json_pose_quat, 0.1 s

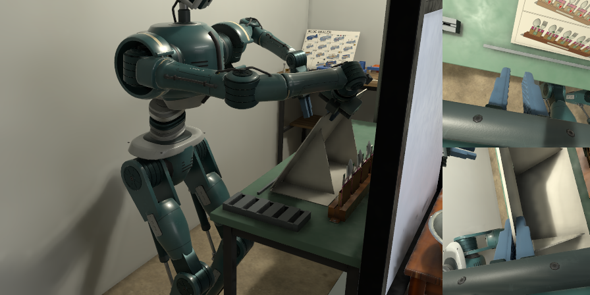R 468 140 240, -42 56 -72, 86 0 -51, 3. L 278 419 150, 27 0 -96, -1 -100 -1, 18. Base. Camera 915 -1136 623, -52 78 -34, 84 55 -1
{"right": {"position": [0.468, 0.140, 0.240], "rotation": [0.377, -0.708, -0.597, -0.020], "gripper": 0.003}, "left": {"position": [0.278, 0.419, 0.150], "rotation": [0.002, -0.990, 0.007, -0.138], "gripper": 0.018}, "base": [0.000, 0.000, 0.000]}

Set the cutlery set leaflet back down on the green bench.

{"right": {"position": [0.469, 0.140, 0.237], "rotation": [0.381, -0.706, -0.596, -0.020], "gripper": 0.000}, "left": {"position": [0.279, 0.419, 0.150]}}
